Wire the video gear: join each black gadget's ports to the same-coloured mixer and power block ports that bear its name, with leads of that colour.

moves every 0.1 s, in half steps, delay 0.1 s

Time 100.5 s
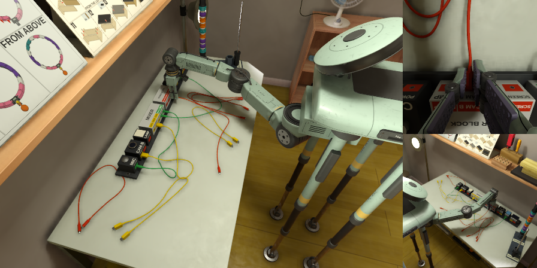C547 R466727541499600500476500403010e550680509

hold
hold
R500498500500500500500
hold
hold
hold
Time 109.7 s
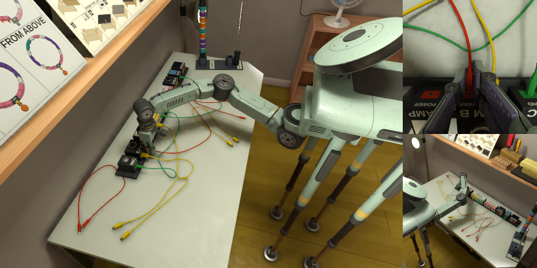C547 R445727443499600500476500403010e527670482

R490500503
R490500503
R488500503
R486500503
R484500503
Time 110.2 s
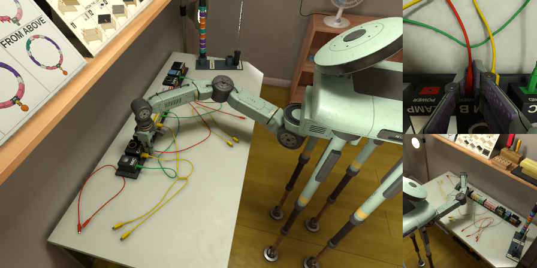C547 R443727443500600500476500403010e526671480

R484500503
R484500503
R480502506
R476502506
R498502500500500500500
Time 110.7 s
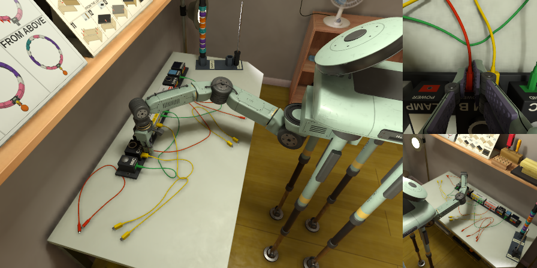C547 R443727443502600500477500403010e524672478

R498502500500500504500
hold
hold
hold
hold
R500500500500502504500
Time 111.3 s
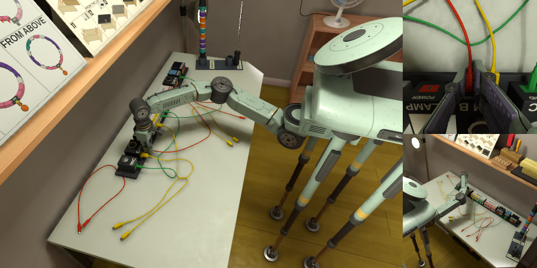C547 R443727443501600500477500403010e525672479

R504500500
hold
hold
R500500500500500500500
hold
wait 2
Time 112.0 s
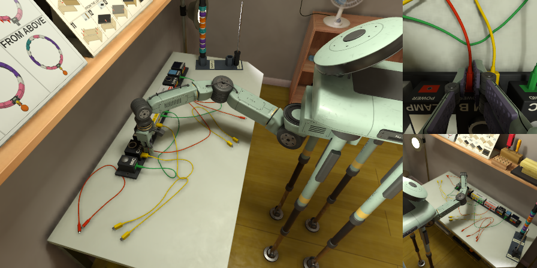C547 R443727443498600500476500403010e526672481

R500500500500500500510
R500500500500500500506
hold
hold
R502498500
R506478500500500498500
